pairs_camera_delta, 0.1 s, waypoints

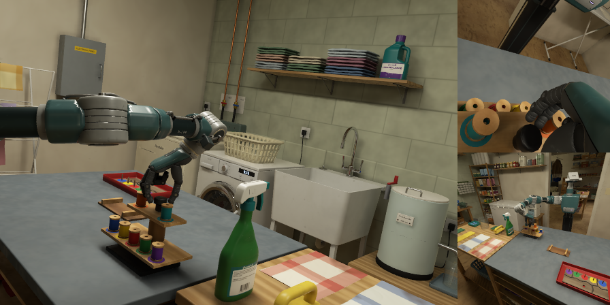R -177 119 1013, -14 98 14, -97 -11 -23, 38, tips 15 21 125, 24 74 125, 7 73 125, -10 40 66, -21 39 59. Base. Camera 454, 15 -98 -15

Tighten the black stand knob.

position x=+0 y=-1 z=-1 rotation rx=-0.3 ry=+0.7 rz=+0.1 grip=+1 thumb thumb_x=+0 thumb_y=+0 thumb_z=+0 index index_x=+0 index_y=-1 index_z=+0 middle middle_x=+0 middle_y=-1 middle_z=+0 ring ring_x=+0 ring_y=+0 ring_z=+0 little little_x=-1 little_y=+0 little_z=+0 | base forward=+0 left=+0 turn_left=+0.0
